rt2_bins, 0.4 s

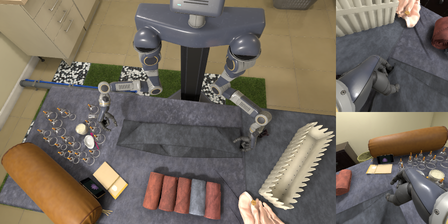R 383 -431 155, 43 56 -71, 75 -66 -6, 17, tips 15 24 124, 15 69 125, 6 44 74, -10 40 66, -22 39 60. L 356 328 26, 16 -69 -70, -65 -61 45, 27, tips 15 -17 124, 15 -74 125, 6 -43 74, -10 -40 66, -21 -39 60. Camera 653 18 1135, -38 -13 -92, -16 99 -7

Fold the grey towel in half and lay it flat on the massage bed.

0 128 128 128 128 128 128 209 128 128 128 128 128 128 128 128 128 128 128 128 128 128 128 131 128 126 129 116 164 204 128 124 128 128 130 128 128 128 128 128 128 128 128 128 128
